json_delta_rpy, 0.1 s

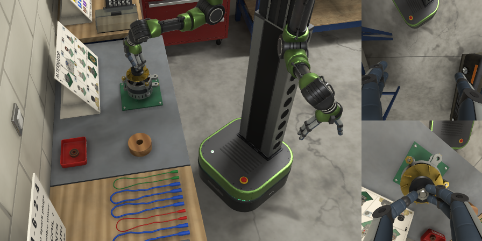R 467 -349 193, -1 4 -100, -15 99 4, 15, tips 0 -16 144, 12 15 146, -12 17 146. L 199 480 256, 0 0 -100, -81 59 0, 126, tips 0 75 145, 12 -74 147, -12 -74 147. Base. Camera 1175 893 1439, -40 -52 -76, -77 63 -3

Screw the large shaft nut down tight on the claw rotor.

{"right": {"position": {"x": -0.4, "y": -0.4, "z": 0.0}, "rotation": {"roll": 0.1, "pitch": 0.0, "yaw": -5.9}, "grip": 0.00, "thumb": {"thumb_x": 0.0, "thumb_y": 3.7, "thumb_z": -3.0}, "index": {"index_x": 0.0, "index_y": -3.2, "index_z": -1.6}, "middle": {"middle_x": 0.0, "middle_y": -3.1, "middle_z": -2.0}}}
